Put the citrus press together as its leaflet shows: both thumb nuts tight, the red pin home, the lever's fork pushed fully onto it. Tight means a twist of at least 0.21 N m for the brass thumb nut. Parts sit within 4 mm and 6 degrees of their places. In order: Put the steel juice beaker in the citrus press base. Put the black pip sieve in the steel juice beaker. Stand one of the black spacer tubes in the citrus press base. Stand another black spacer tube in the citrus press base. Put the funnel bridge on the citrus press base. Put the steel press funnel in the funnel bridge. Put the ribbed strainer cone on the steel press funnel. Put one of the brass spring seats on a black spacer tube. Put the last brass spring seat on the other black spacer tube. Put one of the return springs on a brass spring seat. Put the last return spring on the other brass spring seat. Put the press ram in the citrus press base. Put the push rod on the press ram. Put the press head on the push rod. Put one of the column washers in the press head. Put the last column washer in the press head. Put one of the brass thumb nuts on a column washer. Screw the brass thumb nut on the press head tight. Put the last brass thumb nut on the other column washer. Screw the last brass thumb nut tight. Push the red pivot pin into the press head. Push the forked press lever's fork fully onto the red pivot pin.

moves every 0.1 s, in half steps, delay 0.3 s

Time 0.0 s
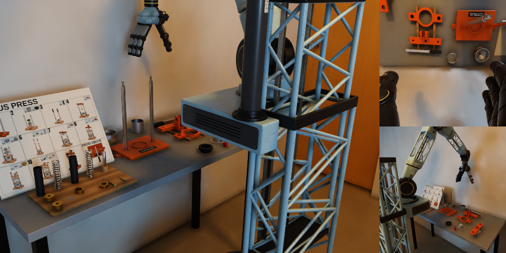C520 R461561668501600500426500433153t500408676i530590678m500590678r470590678e533439594

hold
R500496500
R500484500e500484500
R500468500e500466500
R500454500e501456498
R501446498e502456497
R500450500e502456497
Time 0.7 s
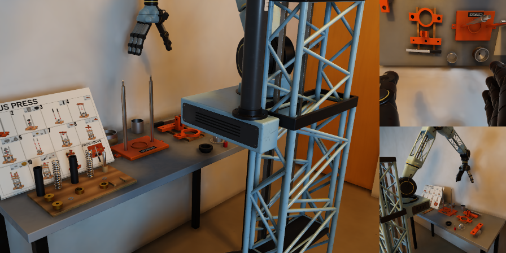C520 R461559668501600500426500433153t500408676i530590678m500590678r470590678e533438594

R500456500e500458500
R500462500e499460502
R500462500e499460502
R500460500e499460502
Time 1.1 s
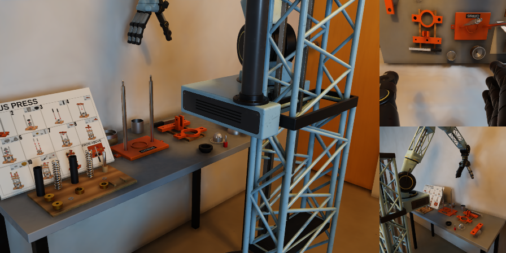C520 R461548668501600500426500433153t500408676i530590678m500590678r470590678e533428593

R500460500e500458500
R500466500e498460503
R500480500e498470503
hold
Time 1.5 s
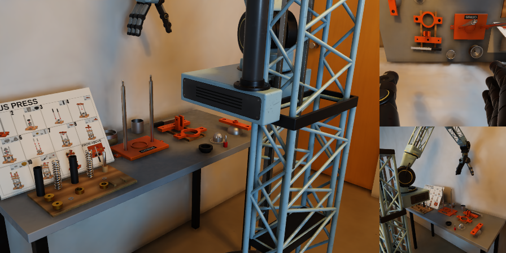C520 R461539668501600500426500433153t500408676i530590678m500590678r470590678e533420593

hold
hold
hold
hold
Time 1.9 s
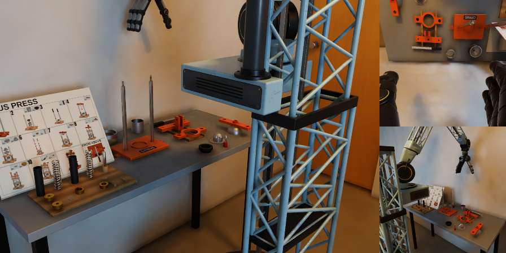C520 R461536668501600500426500433153t500408676i530590678m500590678r470590678e533414594

B496500502
B483500507
B469500514
B462499517
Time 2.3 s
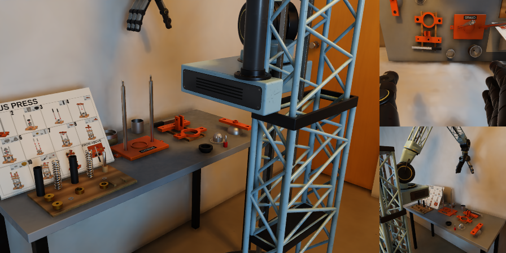C520 R461536668501600500426500433153t500408676i530590678m500590678r470590678e533414594

B464499517
B476500510
hold
hold
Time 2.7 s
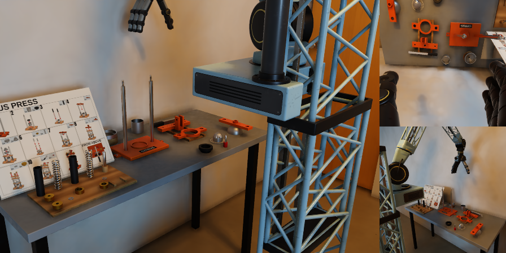C520 R464536653501600500429500430153t500408676i530590678m500590678r470590678e538414584

hold
hold
hold
hold
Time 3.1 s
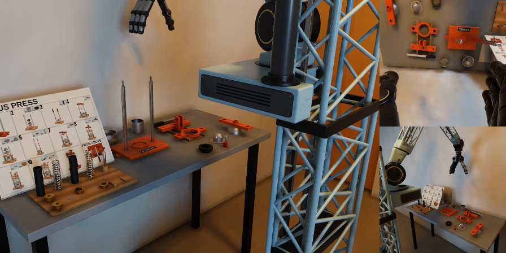C520 R465536650501600500429500429153t500408676i530590678m500590678r470590678e541414579

R493530507500502500500t500501500i500499500m500499500r500499500
R486562512500506500500t500504500i500495500m500495500r500495500
R479590519500508500500t500508500i500492500m500492500r500492500
R475600521500508500500t500510500i500490500m500490500r500490500
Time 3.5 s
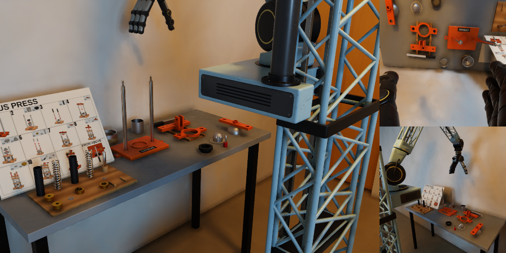C520 R465536650501600500429500429153t500408676i530590678m500590678r470590678e541414579

R475602521500508503500t500510499i500490499m500490499r500490499
R475602521500508503500t500509499i500490499m500490499r500490499
R475604521502508501500t500507500i500490500m500490500r500490500
R474604523502508501500t500506500i500490500m500490500r500490500
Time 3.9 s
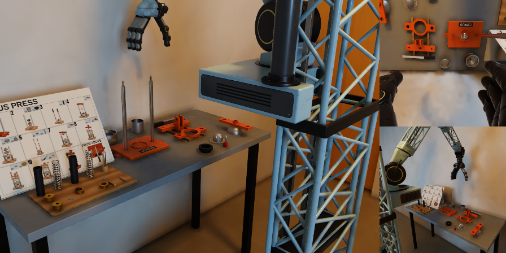C520 R461556654501600499425500433140t500417677i530580679m500580679r470580679e534421589

R475604521500508503500t500507500i500489500m500489500r500489500
R476604522500510503500t500507500i500488500m500488500r500488500
R475604521502510501500t500508499i500488500m500488500r500488500
R472604522502508501500t500508499i500488500m500488500r500488500
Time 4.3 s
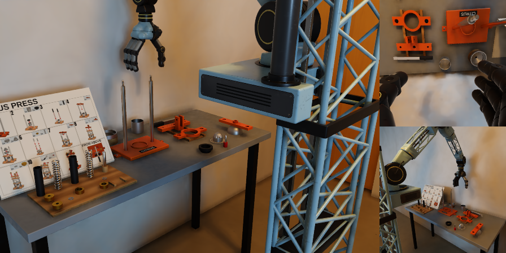C520 R455578658500600499422499438119t500425676i530568678m500568678r470568678e525433600

R475604521502508501500t500509500i500495500m500495500r500495500
R476604522503508502500t500510500i500495500m500495500r500495500
R474602523503508502500t500511500i500496500m500496500r500496500
R475600521500508503500t500511500
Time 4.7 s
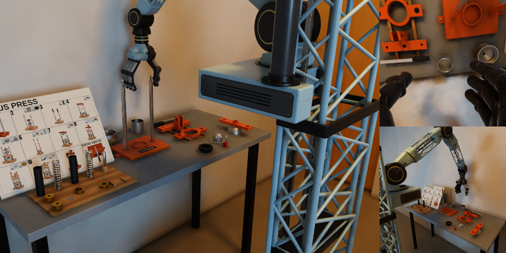C520 R450601663500600498417499444096t500434676i530553678m500553678r470553678e515449610

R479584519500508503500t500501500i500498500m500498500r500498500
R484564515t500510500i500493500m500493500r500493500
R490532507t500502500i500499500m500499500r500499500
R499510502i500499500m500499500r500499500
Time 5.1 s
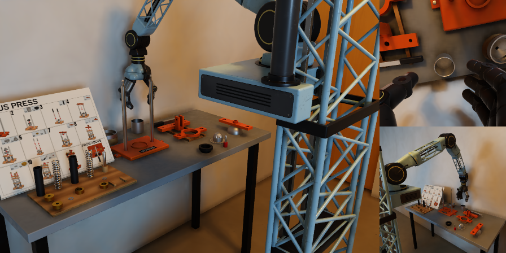C520 R445623667499600498414498449081t500445676i530549678m500549678r470549678e507466617

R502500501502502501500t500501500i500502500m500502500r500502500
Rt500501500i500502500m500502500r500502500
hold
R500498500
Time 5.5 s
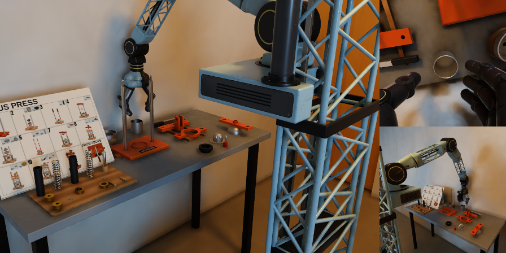C520 R443629668499600499413498450076t500448676i530547678m500547678r470547678e504474620

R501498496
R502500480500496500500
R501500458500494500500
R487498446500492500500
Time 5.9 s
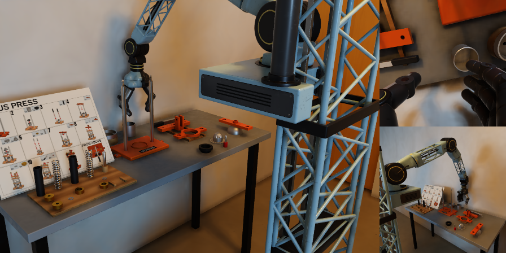C520 R443629668499600499413498451076t500449676i530548678m500548678r470548678e504473619

R469498448500490500500
R459500465500490500500
R462502487500494500500
R477500498
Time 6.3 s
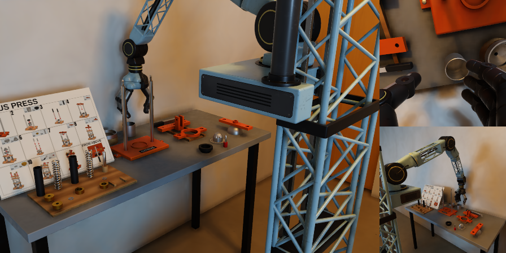C520 R441629660498600499416498446076t500449676i530548678m500548678r470548678e502470617

hold
hold
hold
R499520502
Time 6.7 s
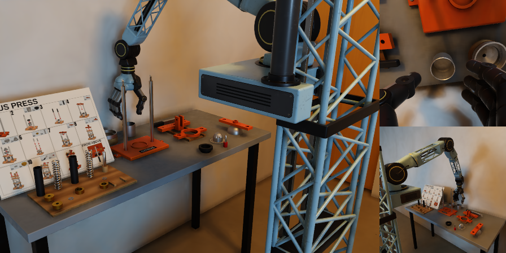C520 R435629657499600499418498443076t500449676i530548678m500548678r470548678e498472614

R499542502
R502556501
R502554501
R500546500
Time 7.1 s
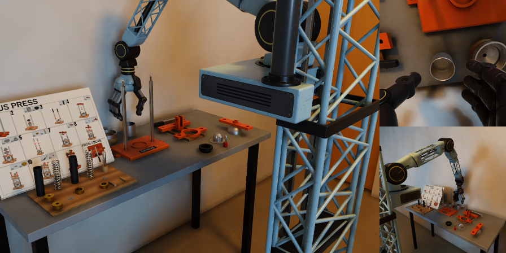C520 R435632657498600499418498443076t500449676i530548678m500548678r470548678e498473615

R500538500
R500522500
hold
hold
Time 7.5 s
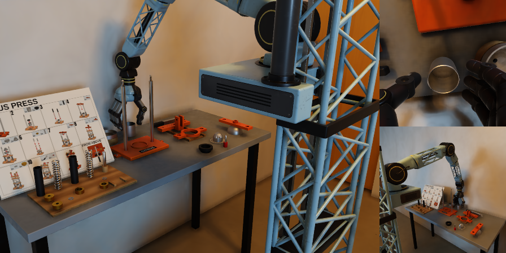C520 R435643657499600499418498443076t500449676i530548678m500548678r470548678e495481617

hold
Rt500502500i500498500m500498500r500498500
Rt500505500i500495500m500495500r500495500
hold
Rt500505500i500495500m500495500r500495500
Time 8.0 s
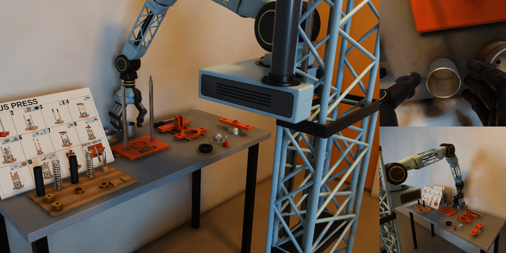C520 R435645657498600499418498443076t500449676i530548678m500548678r470548678e495483617

Rt500505500i500495500m500495500r500495500
Rt500505500i500495500m500495500r500495500
Rt500505500i500495500m500495500r500495500
Rt500505500i500495500m500495500r500495500
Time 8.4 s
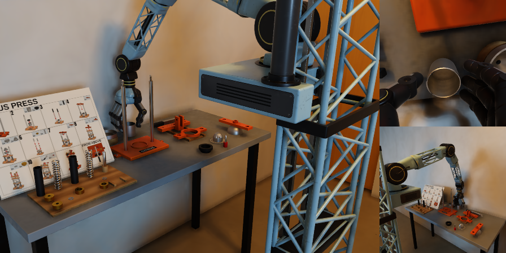C520 R435644657498600499418498443066t500454676i530543678m500543678r470543678e495483617

Rt500505500i500495500m500495500r500495500
Rt500505500i500495500m500495500r500495500
Rt500501500i500495500m500499500r500495500
Ri500495500r500495500
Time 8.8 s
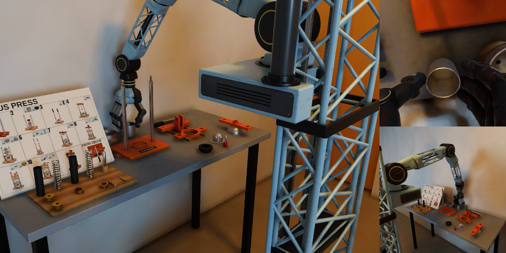C520 R435644657498600499418498443056t500459676i530538678m500538678r470538678e495483617

Ri500495500r500495500
Ri500495500r500495500
Ri500495500r500495500
Ri500495500r500495500
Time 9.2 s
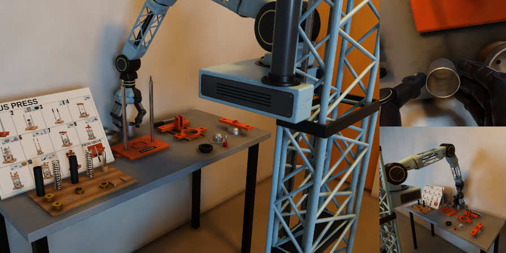C520 R435644657498600499418498443054t500460676i530532678m500537678r470532678e495483617

Ri500495500r500495500
Ri500495500r500495500
Ri500495500r500495500
Ri500500499r500495500
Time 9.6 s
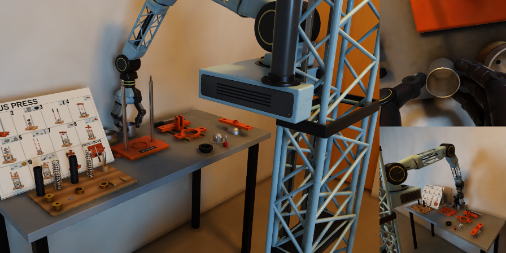C520 R435644657498600499418498443054t500460676i530526678m500537678r470526678e495483617

Ri500501500r500495500
Rr500495500
Rr500495500
Rr500494500
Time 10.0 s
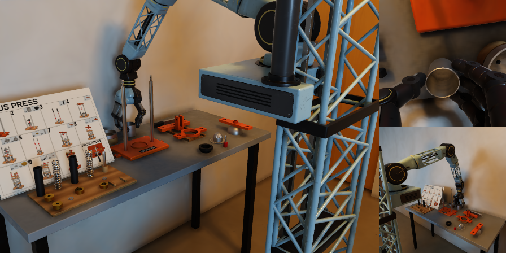C520 R435644657498600499418498443054t500460676i530524678m500537678r470521678e495483617

Rr500494500
Rr500493499
Rr500492499
Rr500492499
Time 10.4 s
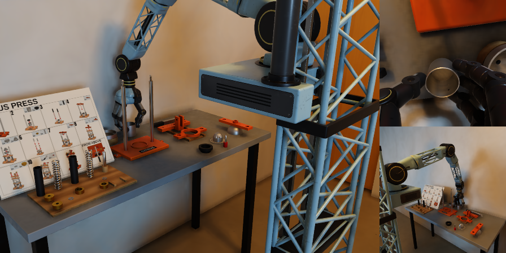C520 R435644657498600499418498443055t500460676i530525678m500537678r470517679e495483617

Rr500492499
Rt500504499i500498499m500499499r500497498
Rt500508498i500496499m500497499r500496497
Rt500512497i500494498m500495499r500495497
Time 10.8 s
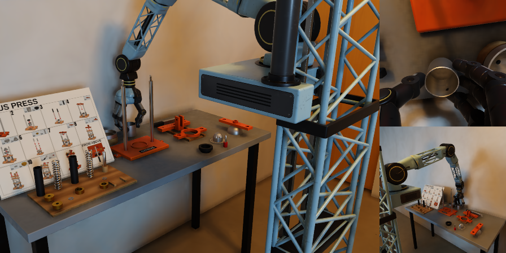C520 R435644657498600499418498443055t500459676i530525678m500537678r470513680e495483617

hold
Rr500493498
Rt500510498
hold
hold
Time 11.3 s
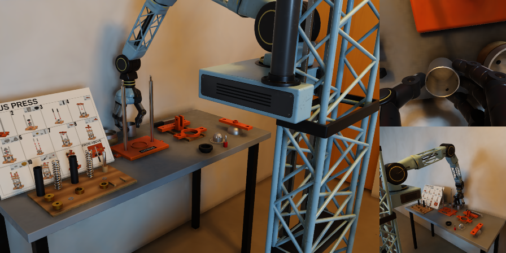C520 R435645657498600499418498443052t500461676i530524678m500536678r470513679e495483617

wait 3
R500474500
R500444500
R500416500
R501406498
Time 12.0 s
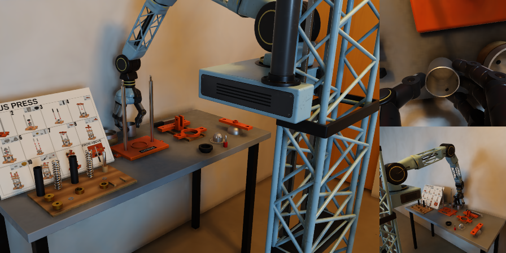C520 R435644657498600499418498443052t500461676i530524678m500536678r470513679e495483617

R500396500
R503392500
R500388500498498499500
R500390500
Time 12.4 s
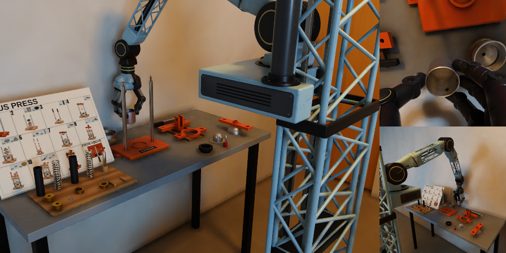C520 R435626657498600499418498443052t500461676i530524678m500536678r470513679e498472614

R500390500
R501390498498502499500
R504390491498508499500
R509396477498518499500
